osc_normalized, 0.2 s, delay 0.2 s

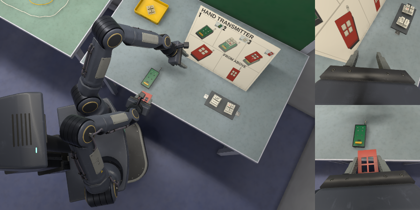R 313 189 69, 38 50 -78, 80 -61 -1, 56. L 562 335 93, 55 -20 -81, -35 -94 0, 55. Base. Camera 308 -131 1348, 5 21 -98, 98 -21 0

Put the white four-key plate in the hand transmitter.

[0.000, 0.000, 0.000, 0.000, 0.000, 0.000, 0.15, 0.156, -0.256, 0.002, 0.001, 0.004, -0.076, 0.00, 0.000, 0.000, 0.000]
